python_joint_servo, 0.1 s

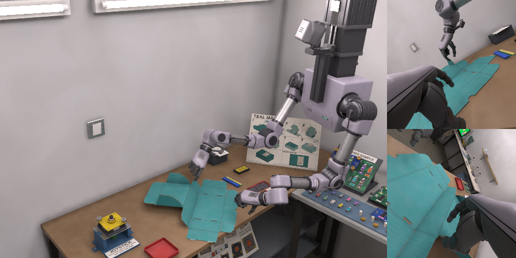R joints 31 -8 75 12 -68 -64, 665 -165 111, 33 -21 -92, 55 84 0, 18, tips 15 23 124, 22 69 126, 5 44 74, -11 40 66, -27 38 59. L joints 8 -2 95 49 -69 -54, 524 94 60, 19 -37 -91, -58 71 -41, 47, tips 15 -4 124, 24 -88 125, 5 -44 75, -11 -40 67, -27 -37 59. Torso joints 590. Base. Camera 1308 1398 1119, -34 -85 -40, -93 36 2
right.servo_j([0.542, -0.142, 1.316, 0.214, -1.187, -1.110])
right.gripper.move(0.018)
right.move_thumb(0.015, 0.023, 0.124)
right.move_index(0.022, 0.069, 0.126)
right.move_middle(0.005, 0.044, 0.074)
right.move_ring(-0.011, 0.040, 0.066)
right.move_little(-0.027, 0.038, 0.059)
left.servo_j([0.147, -0.037, 1.663, 0.855, -1.196, -0.948])
left.gripper.move(0.047)
left.move_thumb(0.015, -0.004, 0.124)
left.move_index(0.024, -0.088, 0.125)
left.move_middle(0.005, -0.044, 0.075)
left.move_ring(-0.011, -0.040, 0.067)
left.move_little(-0.027, -0.037, 0.059)
torso.move(0.590)
base.move(0.000, 0.000, 0.000)

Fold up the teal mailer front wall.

right.servo_j([0.546, -0.140, 1.309, 0.215, -1.189, -1.109])
right.move_little(-0.027, 0.038, 0.058)
left.servo_j([0.148, -0.037, 1.661, 0.855, -1.196, -0.949])
left.move_middle(0.005, -0.044, 0.074)
left.move_ring(-0.011, -0.041, 0.066)
